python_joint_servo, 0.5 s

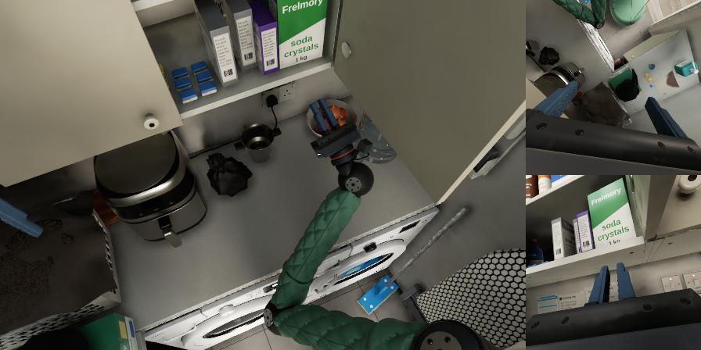R joints 39 -2 61 139 41 -55 131, 488 -675 1459, 67 -48 56, -59 -81 1, 13. L joints 154 9 -118 70 -28 103 -128, 638 -73 1791, 0 0 -100, 0 100 0, 110. Torso joints 829. Camera 350 -118 2088, 26 -44 -86, -92 -39 -7
right.servo_j([0.681, -0.043, 1.062, 2.435, 0.712, -0.953, 2.281])
right.gripper.move(0.013)
left.servo_j([2.686, 0.158, -2.055, 1.223, -0.488, 1.799, -2.233])
left.gripper.move(0.110)
torso.move(0.829)

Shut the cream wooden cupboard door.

right.servo_j([0.453, 0.099, 1.245, 2.420, 1.423, -0.749, 2.018])
left.servo_j([2.684, 0.158, -2.055, 1.222, -0.489, 1.800, -2.234])
